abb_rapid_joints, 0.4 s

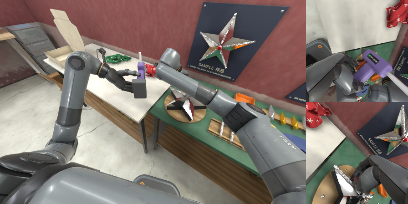R joints 70 18 -59 77 33 -111 83, 645 -25 936, -15 -18 -97, 86 -51 -3, 12, tips 16 33 123, 25 62 125, 6 60 124, -13 57 121. L joints 14 36 16 128 92 -98 146, 501 179 1054, 23 -97 2, -8 0 100, 38, tips 17 -22 124, 27 -87 125, 6 -67 125, -14 -68 121. Torso joints 592. Base. Camera 127 20 1344, 65 15 -75, 23 -97 0
T_ROB_R: MoveAbsJ [70.2,18.5,-58.7,76.7,32.9,-110.7,82.9], vmax, fine, tool0;
T_ROB_R: g_MoveTo 11.6;
T_ROB_R: Set_thumb [16.4,32.8,123.3];
T_ROB_R: Set_index [24.9,61.9,124.6];
T_ROB_R: Set_middle [5.6,60.0,124.2];
T_ROB_R: Set_ring [-13.5,57.1,120.6];
T_ROB_L: MoveAbsJ [14.1,36.4,15.9,128.4,92.4,-97.8,145.6], vmax, fine, tool0;
T_ROB_L: g_MoveTo 38.1;
T_ROB_L: Set_thumb [17.0,-22.4,123.9];
T_ROB_L: Set_index [27.2,-87.2,124.7];
T_ROB_L: Set_middle [5.6,-66.9,125.3];
T_ROB_L: Set_ring [-14.5,-67.9,120.8];
Set_torso [591.6];
Set_base [0.0,0.0,0.0];

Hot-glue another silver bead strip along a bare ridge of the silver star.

T_ROB_R: MoveAbsJ [62.6,31.6,-54.6,97.1,34.5,-106.2,71.4], vmax, fine, tool0;
T_ROB_R: g_MoveTo 19.6;
T_ROB_R: Set_thumb [16.4,28.7,123.4];
T_ROB_R: Set_index [24.8,65.4,124.6];
T_ROB_R: Set_middle [5.6,64.5,124.2];
T_ROB_R: Set_ring [-14.4,64.4,120.6];
T_ROB_L: MoveAbsJ [14.1,36.4,16.1,128.5,92.5,-97.8,145.7], vmax, fine, tool0;
T_ROB_L: g_MoveTo 22.8;
T_ROB_L: Set_thumb [18.0,-36.0,121.1];
T_ROB_L: Set_index [29.2,-80.1,124.7];
T_ROB_L: Set_middle [5.6,-55.3,121.2];
T_ROB_L: Set_ring [-14.4,-67.8,120.7];
